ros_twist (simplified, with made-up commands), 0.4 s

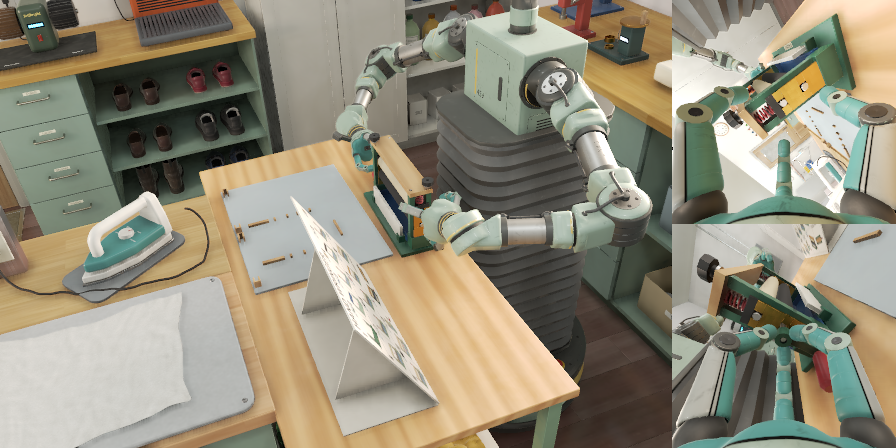R 384 -89 978, 4 100 0, -1 0 -100, 19, tips 0 -18 147, 14 8 146, -15 9 146. L 398 250 1032, -7 -90 -42, 3 42 -91, 89, tips 0 52 147, 45 -26 147, -45 -26 147. Base. Camera 894 1306 1875, -21 -78 -59, -94 32 -9

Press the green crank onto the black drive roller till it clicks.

right_twist: {linear: {x: 0.013, y: -0.133, z: 0.033}, angular: {x: 0.00, y: 0.00, z: 0.00}}
right_gripper: {position: 0.055}
right_thumb: {thumb_x: 0.000, thumb_y: -0.051, thumb_z: 0.000}
right_index: {index_x: 0.045, index_y: 0.026, index_z: 0.003}
right_middle: {middle_x: -0.045, middle_y: 0.027, middle_z: 0.003}
left_twist: {linear: {x: 0.004, y: 0.132, z: 0.066}, angular: {x: 0.00, y: 0.00, z: 0.00}}
left_gripper: {position: 0.089}
left_thumb: {thumb_x: 0.000, thumb_y: 0.000, thumb_z: 0.000}
left_index: {index_x: 0.000, index_y: 0.000, index_z: 0.000}
left_middle: {middle_x: 0.000, middle_y: 0.000, middle_z: 0.000}
cmd_vel: {linear: {x: 0.000, y: 0.000}, angular: {z: 0.000}}
